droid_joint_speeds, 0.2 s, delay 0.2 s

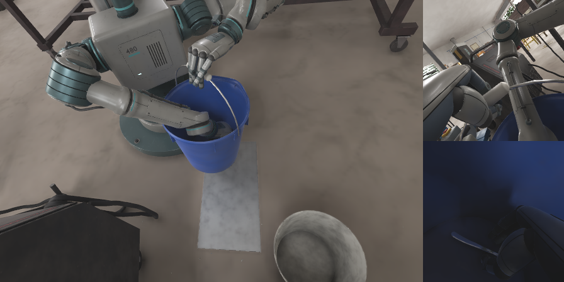R joints 115 -3 43 103 -26 -21 -45, 349 123 96, 0 -15 -99, -24 96 -15, 30, tips 15 25 122, 21 70 123, 4 70 123, -12 69 120, -28 69 108. L joints 149 96 52 141 123 46 136, 371 86 447, 21 -55 -81, -29 75 -59, 0, tips 16 -44 121, 22 -51 120, 6 -44 121, -12 -47 119, -28 -88 105. Torso joints 94. Camera 825 2 833, -55 10 -83, 40 91 -15

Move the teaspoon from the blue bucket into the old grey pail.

[-0.04, 0.02, 0.00, 0.02, -0.06, 0.13, -0.07, 0.81, 0.000, 0.009, 0.000, 0.000, -0.010, 0.000, 0.000, -0.010, -0.002, 0.000, -0.014, 0.000, -0.003, -0.011, -0.005, 0.00, 0.00, 0.00, 0.00, 0.00, 0.00, 0.00, 1.00, 0.000, 0.000, 0.000, 0.000, 0.000, 0.000, 0.000, 0.000, 0.000, 0.000, 0.000, 0.000, 0.000, 0.000, 0.000, 0.000]
